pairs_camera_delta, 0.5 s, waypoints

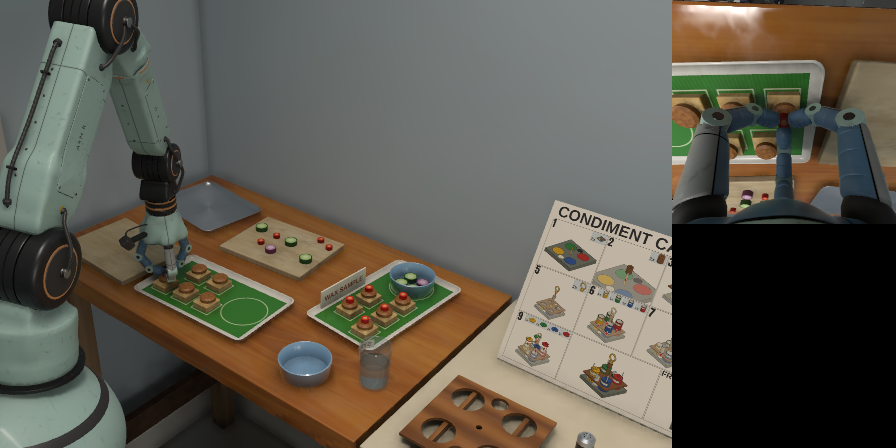R -340 103 1541, -2 88 48, -39 -45 80, 10, tips 0 -14 132, 12 7 132, -9 6 132. Base. Camera 1663, 3 -88 -48

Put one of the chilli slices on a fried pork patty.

position x=+0 y=+0 z=+0 grip=+10 thumb thumb_x=+0 thumb_y=-6 thumb_z=+0 index index_x=+5 index_y=+3 index_z=+0 middle middle_x=-5 middle_y=+2 middle_z=+0
